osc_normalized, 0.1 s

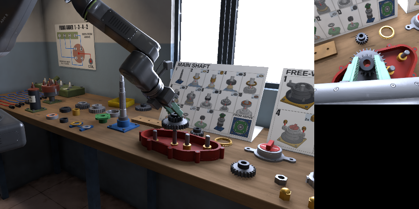R 548 -456 129, 70 -10 -71, -14 -99 0, 31. Base. Camera -81 -975 372, 70 67 -26, 69 -72 0

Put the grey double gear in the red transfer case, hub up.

[-0.008, -0.001, -0.027, -0.007, -0.001, 0.000, 0.82, 0.000, 0.000, 0.000]
